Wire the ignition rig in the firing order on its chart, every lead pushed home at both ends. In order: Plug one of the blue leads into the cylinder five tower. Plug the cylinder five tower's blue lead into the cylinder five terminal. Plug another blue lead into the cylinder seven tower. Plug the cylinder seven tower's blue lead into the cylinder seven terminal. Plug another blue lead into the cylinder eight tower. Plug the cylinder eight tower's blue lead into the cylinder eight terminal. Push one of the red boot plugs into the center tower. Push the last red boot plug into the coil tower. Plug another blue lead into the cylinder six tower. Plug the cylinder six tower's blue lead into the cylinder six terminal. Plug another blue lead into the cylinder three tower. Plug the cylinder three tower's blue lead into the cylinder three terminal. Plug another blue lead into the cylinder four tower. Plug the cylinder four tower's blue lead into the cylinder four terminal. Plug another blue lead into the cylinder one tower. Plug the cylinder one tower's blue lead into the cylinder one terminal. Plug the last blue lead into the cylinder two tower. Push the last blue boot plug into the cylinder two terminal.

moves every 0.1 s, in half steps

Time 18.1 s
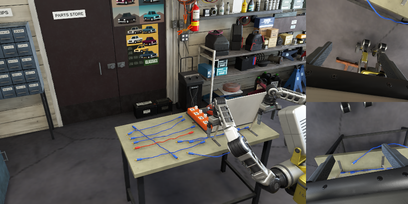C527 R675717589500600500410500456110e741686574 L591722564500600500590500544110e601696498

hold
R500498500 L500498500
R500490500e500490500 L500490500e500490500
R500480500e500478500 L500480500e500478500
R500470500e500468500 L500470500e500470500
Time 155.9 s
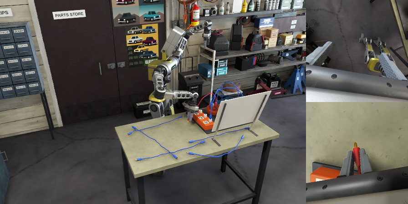C527 R568770692486597479433506574015e506705686 L628663863500600500458500409110e580641905

R533404493504502475500
R522440495503500485500
R510480497502500495500
R502500499
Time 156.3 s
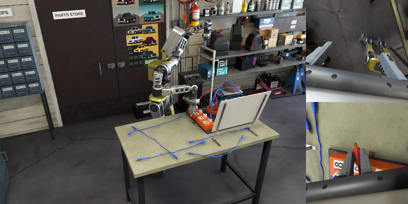C527 R572757691498598482435513575015e503701686 L628663863500600500458500409110e580641905

hold
hold
hold
R500502500
hold
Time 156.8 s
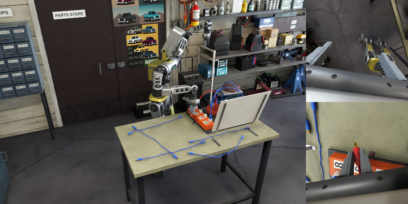C527 R572757691498598482435513575015e503701686 L628663863500600500458500409110e580641905

hold
hold
R513480495504500495500
R529456491509500491500
R542434486513502486500
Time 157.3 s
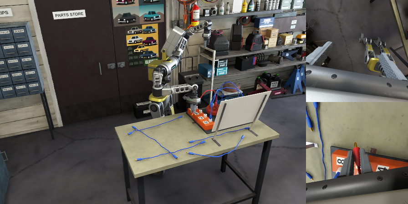C527 R574754690501599484435513575015e503700686 L628663863500600500458500409110e580641905

R549422482517502481500
R558418477519502480500
R566422471519500480500
R575436461519500480500e547482502
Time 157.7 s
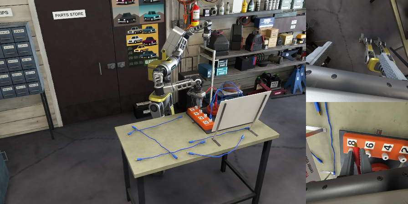C527 R588736685515599498438511577015e509697685 L628663863500600500458500409110e580641905

R580450454518502479500
R586470448518502479500
R591490446520502478500
R599504460521502480500
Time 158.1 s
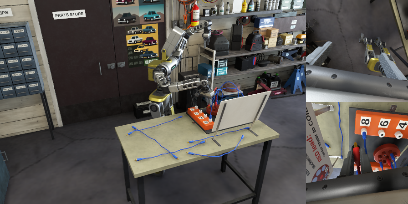C527 R606728674530594513440508579015e523696688 L628663863500600500458500409110e580642905

R601514481519502480500
R600522516518502479500
R591530546518502479500
R585532563519502480500
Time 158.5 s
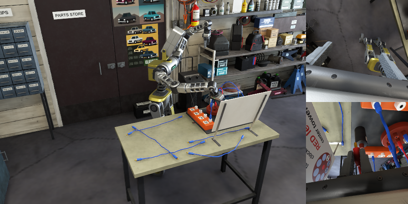C527 R625732675542587525441506581015e540699694 L628663863500600500458500409110e580642905

R580532568522502481500
R576534563520502482500
R571534555516502484500
R555534543510502490500
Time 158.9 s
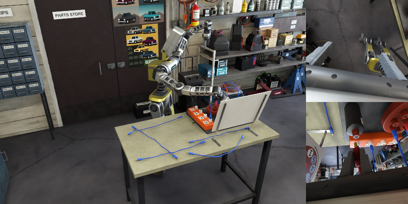C527 R643740689555575537443501582015e549705701 L628663863500600500458500409110e580642905

R539532529
R519530514
R508528507
R503518501
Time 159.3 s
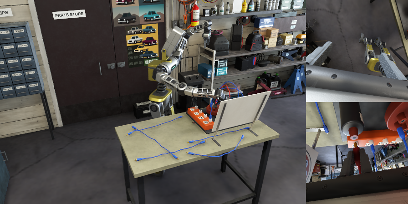C527 R649746694556573538443501582015e554707705 L628663863500600500458500409110e580642905

hold
hold
hold
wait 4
R499498498
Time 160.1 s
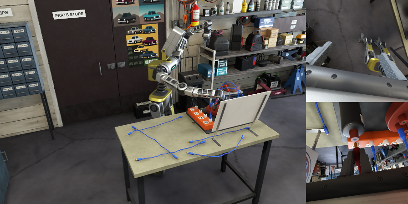C527 R649747694556573538443501582015e554707706 L628663863500600500458500409110e580642905

hold
hold
hold
R501506502
R501512502
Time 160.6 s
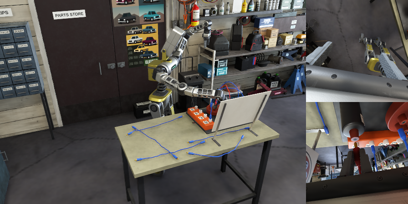C527 R649747693556573538443501582015e554707706 L628663863500600500458500409110e580642905

R501514502
R500514500
R497528499
R496542500501500502500
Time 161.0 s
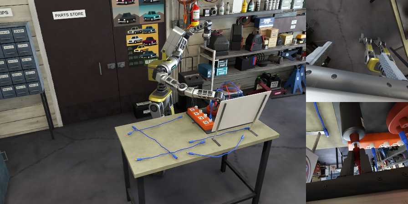C527 R649751694556573538443501582015e554709706 L628663863500600500458500409110e580642905

R496548500500500504500
R493550499500500509500
R493544499499500510500
R493540499
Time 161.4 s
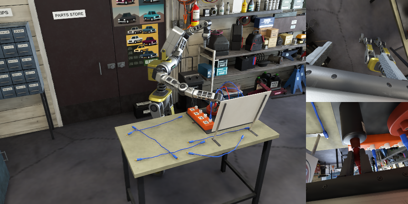C527 R649753694557572539443501582015e556709708 L627663864500600500458500409110e580641905

R496520500498500505500e491502491
R500498500498498501500
R500494500
hold
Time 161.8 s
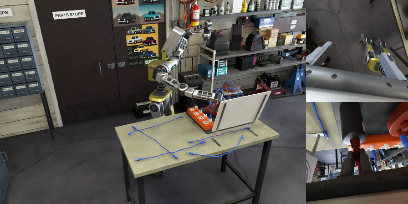C527 R649753694556573539443501582015e555709707 L628663863500600500458500409110e580642905

R500492500
hold
R500494500
R498500501
R498508501500502500510
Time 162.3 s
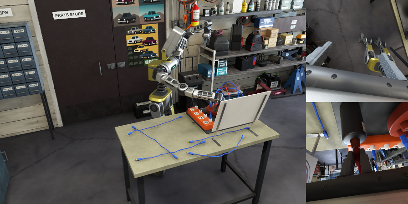C527 R649753694556573538443501582015e555709707 L628663863500600500458500409110e580641905

R497510499500500500506
hold
R500504500
R497498499
